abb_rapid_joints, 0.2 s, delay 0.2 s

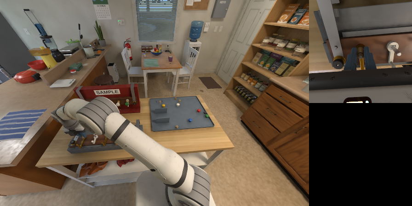R joints -58 52 69 0 59 60, 417 574 101, 0 0 -100, -2 -100 0, 15. Torso joints 554. Base. Camera 6 140 731, 73 -9 -68, -12 -99 0
MoveAbsJ [-58.2,52.0,68.6,-0.4,59.3,59.8], vmax, fine, tool0;
g_MoveTo 14.9;
Set_torso [553.7];
Set_base [0.0,0.0,0.0];

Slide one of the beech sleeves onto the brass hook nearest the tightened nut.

MoveAbsJ [-58.2,52.4,68.7,-0.3,58.8,60.2], vmax, fine, tool0;
g_MoveTo 31.9;
Set_base [0.1,0.0,0.0];
